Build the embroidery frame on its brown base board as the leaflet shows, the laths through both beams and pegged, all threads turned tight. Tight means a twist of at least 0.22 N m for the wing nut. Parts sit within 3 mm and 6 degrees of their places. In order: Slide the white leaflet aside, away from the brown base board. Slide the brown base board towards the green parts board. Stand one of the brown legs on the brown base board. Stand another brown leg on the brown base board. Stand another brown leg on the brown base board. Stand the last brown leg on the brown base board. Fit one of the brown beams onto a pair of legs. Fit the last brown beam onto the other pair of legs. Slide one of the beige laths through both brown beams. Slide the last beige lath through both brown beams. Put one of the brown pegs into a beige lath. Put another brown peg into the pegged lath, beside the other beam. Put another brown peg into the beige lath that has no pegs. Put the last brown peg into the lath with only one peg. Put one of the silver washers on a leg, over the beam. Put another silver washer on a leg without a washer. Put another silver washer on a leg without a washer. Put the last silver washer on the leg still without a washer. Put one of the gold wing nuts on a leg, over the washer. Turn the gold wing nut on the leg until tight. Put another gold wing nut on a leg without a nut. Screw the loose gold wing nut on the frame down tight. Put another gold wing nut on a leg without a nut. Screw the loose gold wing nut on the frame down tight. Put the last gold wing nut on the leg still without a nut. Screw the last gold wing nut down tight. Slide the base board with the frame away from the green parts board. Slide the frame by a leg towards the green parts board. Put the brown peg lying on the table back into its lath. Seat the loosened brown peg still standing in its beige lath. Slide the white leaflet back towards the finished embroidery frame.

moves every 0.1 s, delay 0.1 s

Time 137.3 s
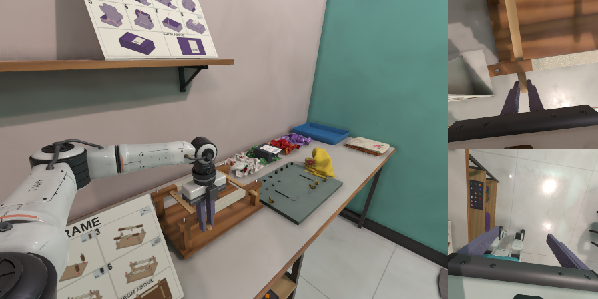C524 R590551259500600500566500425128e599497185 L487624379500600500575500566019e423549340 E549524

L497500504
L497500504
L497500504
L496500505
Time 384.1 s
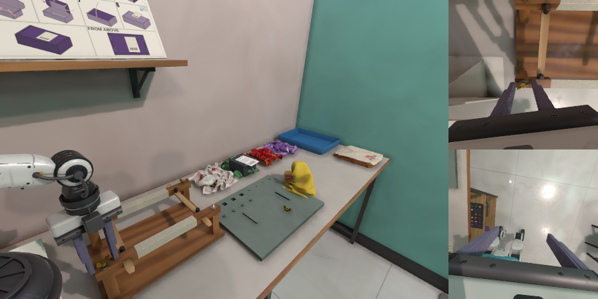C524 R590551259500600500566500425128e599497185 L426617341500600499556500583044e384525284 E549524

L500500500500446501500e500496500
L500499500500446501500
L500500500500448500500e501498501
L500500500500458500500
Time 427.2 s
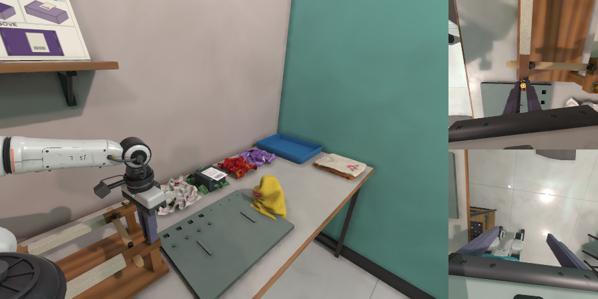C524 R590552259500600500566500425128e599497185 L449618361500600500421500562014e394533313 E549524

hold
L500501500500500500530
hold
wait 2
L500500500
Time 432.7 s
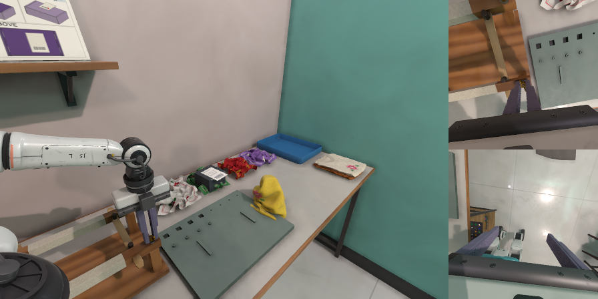C524 R590552259500600500566500425128e599497185 L449618361500600500590500543013e394530313 E549524

L500500500500554500500
L500500500499554500500
L500500500499555500500
L500500500500555500500e499504500
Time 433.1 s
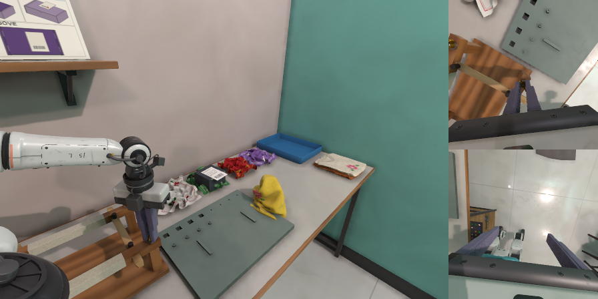C524 R590552259500600500566500425128e599497185 L449618361500600500593500462013e394530313 E549524

L500500500500554500500
L500500500500554500500
L500500500500555500500
L500500500500555500500
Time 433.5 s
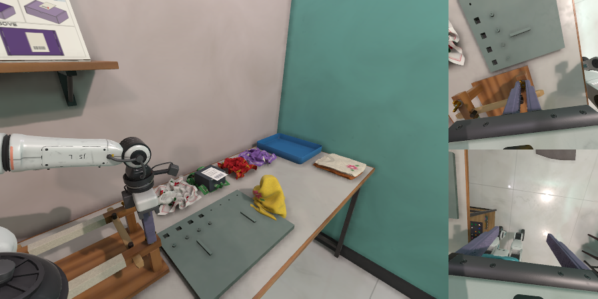C524 R590552259500600500566500425128e599497185 L449618361500600500534500406013e394531313 E549524

L500500500500554500500e499504500
L500500500500554500500
L500500500500555500500
L500500500500555500500
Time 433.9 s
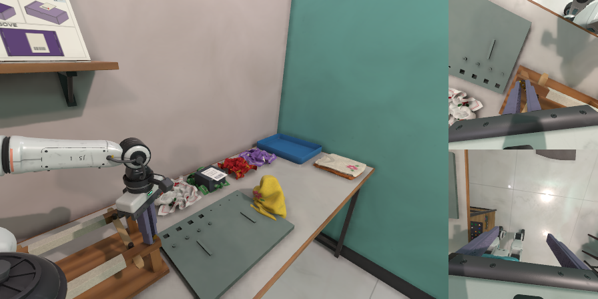C524 R590552259500600500566500425128e599497185 L449618361500600500453500412013e394532313 E549524

L500500500500554500500
L500500500500554500500e500502500
L500500500500555500500
L500500500500555501500
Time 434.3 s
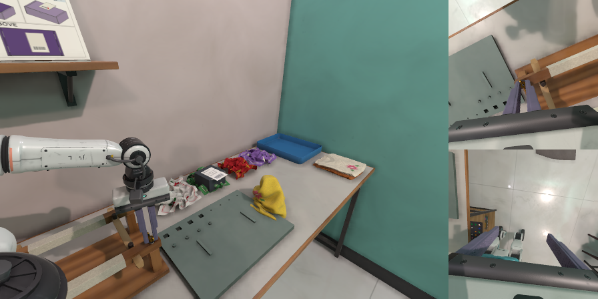C524 R590552259500600500566500425128e599497185 L449618361500600500403500476013e394532313 E549524

L500500500500554501500e500503501
L500500500500553500500
L500500500500550500500
L500500500500533500500
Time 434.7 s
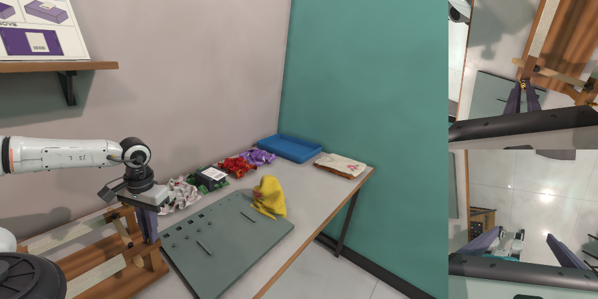C524 R590552259500600500566500425128e599497185 L449618361500600500415500553013e394532313 E549524

L500500500500513500500
hold
hold
L500500500500499500531
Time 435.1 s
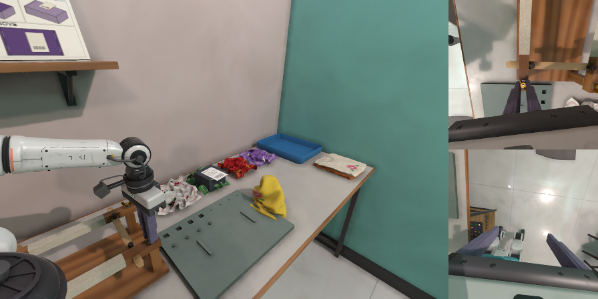C524 R590552259500600500566500425128e599497185 L449618361500600500422500562013e394532313 E549524

hold
L500500500500500500500
hold
hold
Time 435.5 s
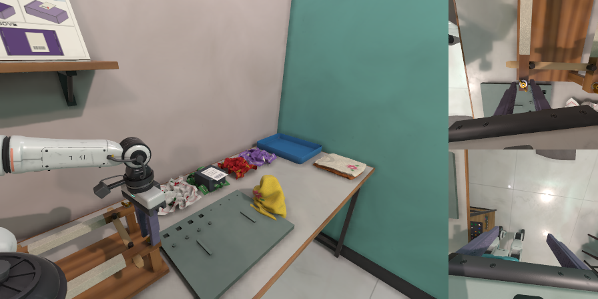C524 R590552259500600500566500425128e599497185 L449618361500600500422500562044e394532313 E549524

hold
L499500500500492500500
L499500500500472500500
L500500500500456500500e500501500
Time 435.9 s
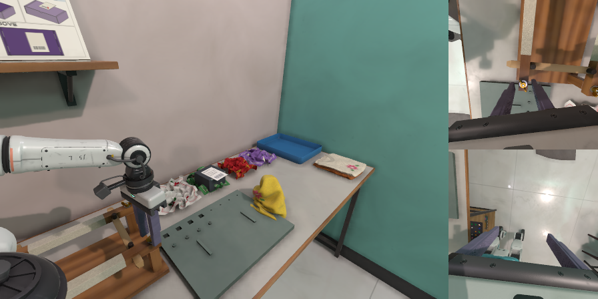C524 R590552259500600500566500425128e599497185 L449618361500600500411500546044e394532313 E549524

L500500500500449500500
L500500500500446500500
L500500500500445500500
L500500500500446500500e501501501
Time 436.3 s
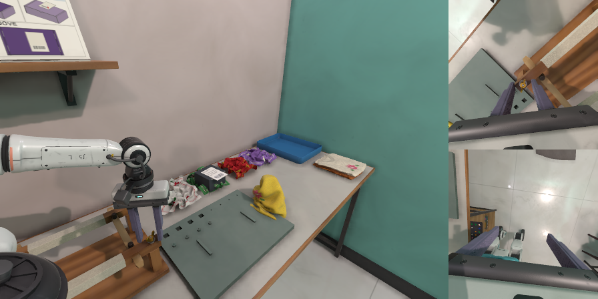C524 R590552259500600500566500425128e599497185 L449618361500600500406500467044e394531313 E549524

L501500500500446500500
L501500500500446500500
L500500500500446500500e500500500
L500500500500445500500
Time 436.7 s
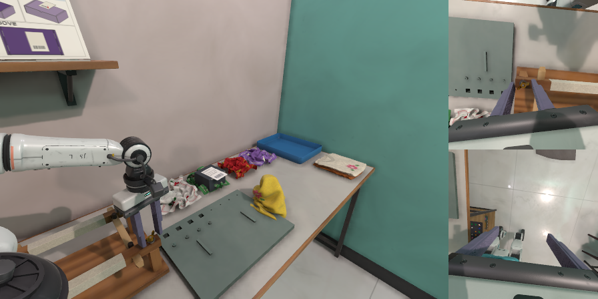C524 R590551259500600500566500425128e599497185 L449618361500600500451499413044e394531313 E549524

L500500500500445500500
L500500500501446500500
L500500500501446500500e499501499
L500500500500446500500
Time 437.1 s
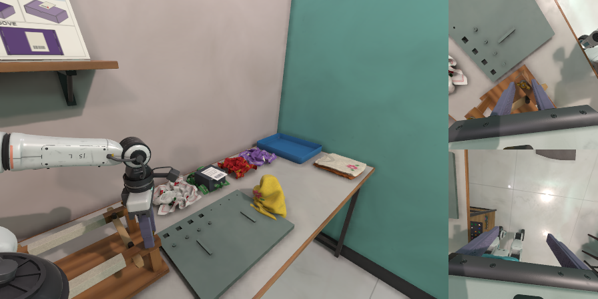C524 R590552259500600500566500425128e599497185 L449618360500600500532500405044e394530313 E549524

L500500500500446500500
L500500500500445500500
L500500500500445500500e500501500
L500500500500446500500
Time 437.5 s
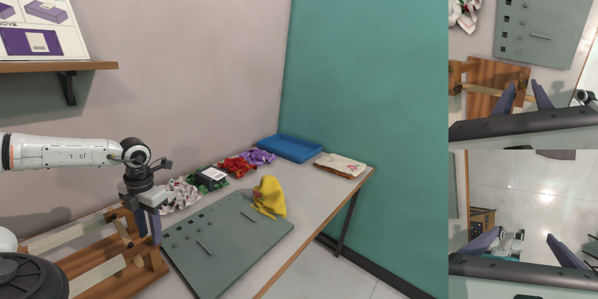C524 R590552259500600500566500425128e599497185 L449618361500600500596500471044e394531313 E549524

L500500500500446500500
L500500500500446500500
L500500500500446501500
L500500500500445501500e500501501
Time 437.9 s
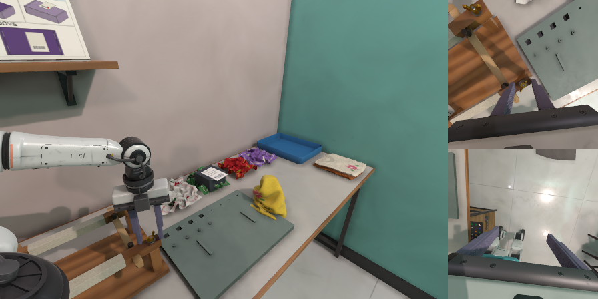C524 R590552259500600500566500425128e599497185 L449618361500600500591500542044e394530313 E549524

L500500500500445500500
L500500500501446500500
L500500500500446500500
L500500500500447500500e500501500
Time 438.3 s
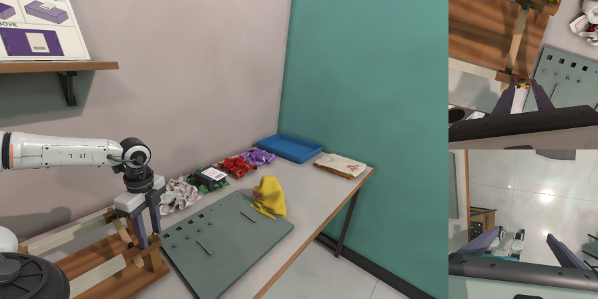C524 R590552259500600500566500425128e599497185 L449618361500600500520500598044e395529313 E549524

L500500500500448500500
L500500500500457500500
L500500500500478500500
L500500500500494500500
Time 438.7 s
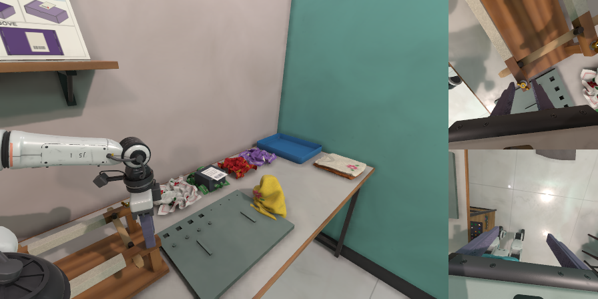C524 R590552259500600500566500425128e599497185 L449618361500600500461500592044e395529313 E549524

hold
L500500500500500500460
L500500500500500500460
L500500500500501500460
L500500500500501500464
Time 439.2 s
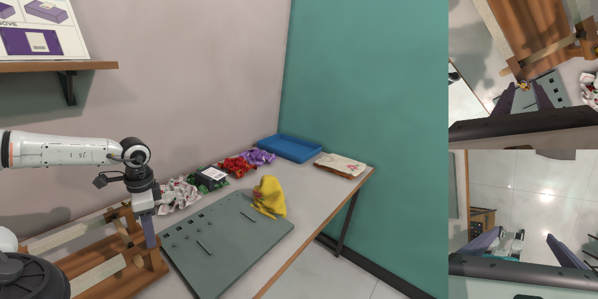C524 R590552259500600500566500425128e599497185 L449618361500600500460500592036e395529313 E549524

hold
hold
L500500500500508500500
L500500500500527500500
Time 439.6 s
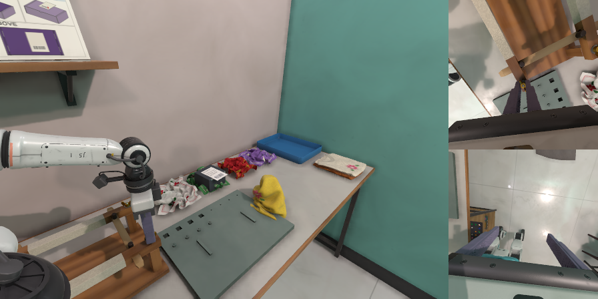C524 R590552259500600500566500425128e599497185 L449618360500600500461500592013e395529313 E549524

L500500500500544500500e500504501
L500500500500551500500
L500500500500553500500
L500500500500554500500
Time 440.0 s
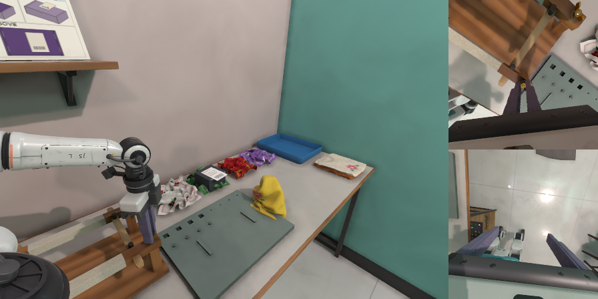C524 R590552259500600500566500425128e599497185 L449618361500600500518500598013e394530313 E549524

L500500500500555500500
L500500500500555500500e499504500
L500500500500554500500
L500500500500554500500
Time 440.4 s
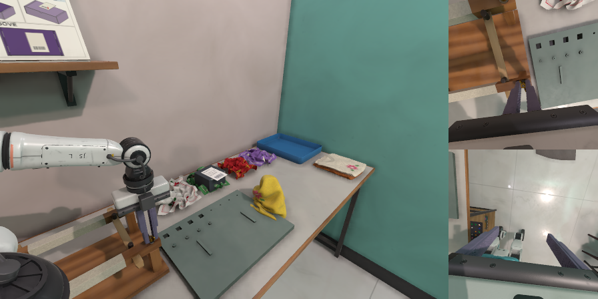C524 R590552259500600500566500425128e599497185 L449618361500600500585500553013e394530313 E549524

L500501500500555500500
L500501500500555500500
L500501500500554500500e499505500
L500501500500554500500
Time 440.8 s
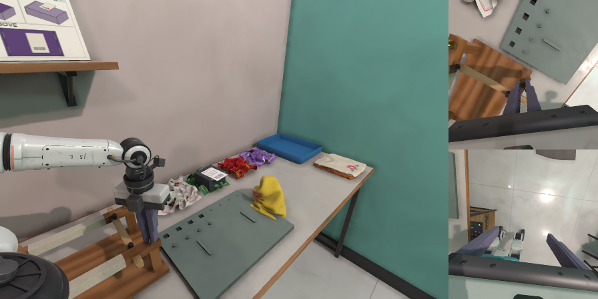C524 R590552259500600500566500425128e599497185 L449618361500600500593500462013e394531313 E549524

L500501500500555500500
L499501500500555500500
L499501500500554500500
L499501500500554500500
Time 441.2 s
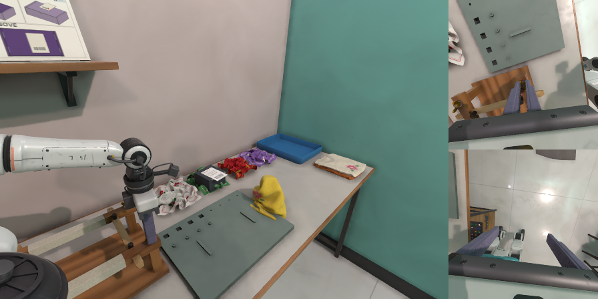C524 R590552259500600500566500425128e599497185 L449618361500600500544500410013e394531313 E549524

L499501500500555500500e500503500
L499501500500555500500
L500501500500554501500
L500501501500554501500
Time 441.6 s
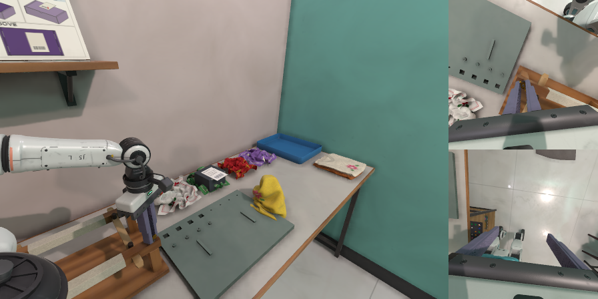C524 R590552259500600500566500425128e599497185 L449618361500600500462500407013e394531313 E549524

L499501501500555500500e500504501
L499501501500555500500
L500501501500554500500
L500501500500554500500
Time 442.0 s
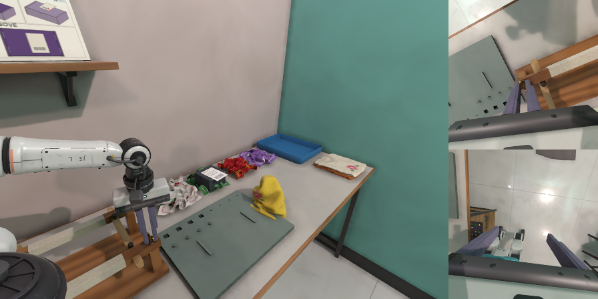C524 R590552259500600500566500425128e599497185 L449619361500600500406500466013e394532313 E549524

L500501500500554500500
L500501501500552500500e500502500
L500501501500542500500
L500501501500522500500
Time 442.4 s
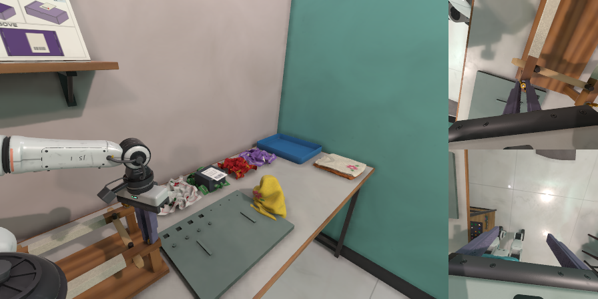C524 R590552259500600500566500425128e599497186 L449618361500600500414500552013e394532313 E549524

hold
hold
L500501500500500500531
hold
hold
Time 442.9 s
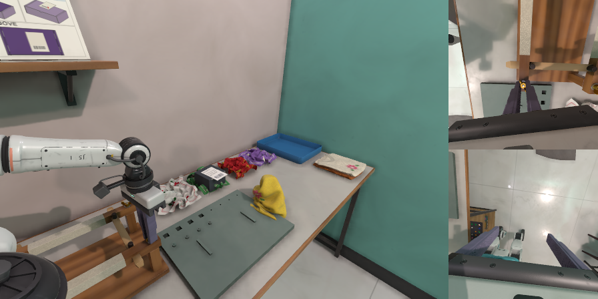C524 R590552259500600500566500425128e599497186 L449618361500600500421500562013e394532313 E549524

hold
hold
hold
L500500500500499500500
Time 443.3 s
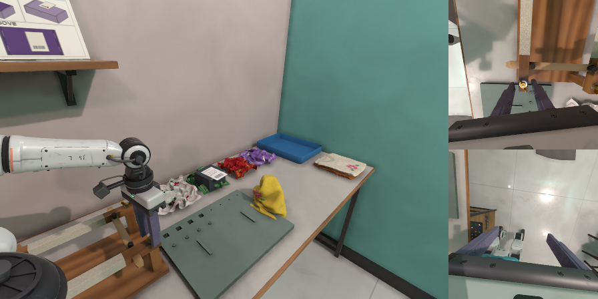C524 R590552259500600500566500425128e599497185 L449618360500600500421500562044e394532313 E549524

L500500500500483500500
L500500500500462501500
L500500500500451501500e500502501
L501500500500447500500
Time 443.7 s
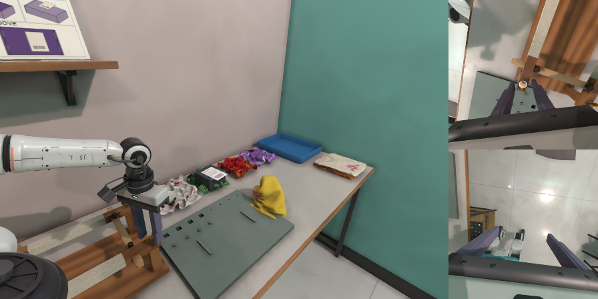C524 R590552259500600500566500425128e599497185 L449618360499600500404499528044e394531313 E549524

L500500500500446500500
L500500500500446500500
L500500500501445500500e499500499
L500499500501445500500
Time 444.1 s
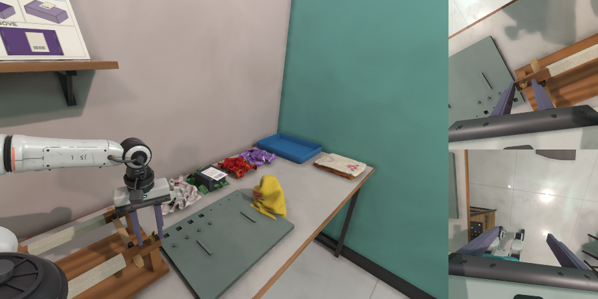C524 R590552259500600500566500425128e599497185 L449618360500600499415499448044e394531313 E549524

L500500500500446500500
L500500500500446500500
L500500501500446500500e500501500
L500500500500446500500
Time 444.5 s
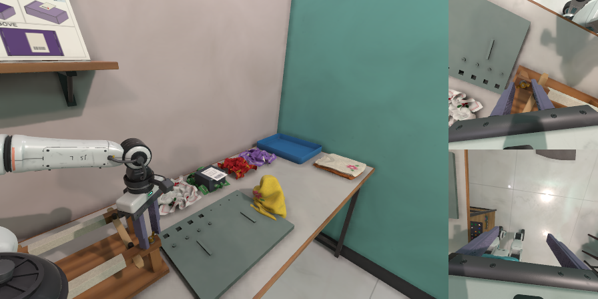C524 R590552259500600500566500425128e599497185 L449618360499600500481500402044e394531313 E549524

L500500500501445500500
L500500500501445500500
L500500500500446500500e500500500
L500500500500446500500
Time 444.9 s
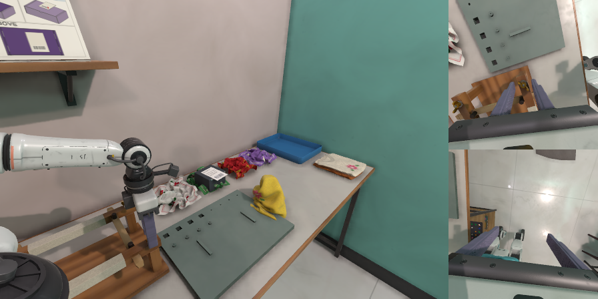C524 R590552259500600500566500425128e599497185 L449618361500600500561500421044e394530313 E549524

L500500500500446500500
L500500500500446500500e500500500
L500500500501445500500
L501500500501445500500
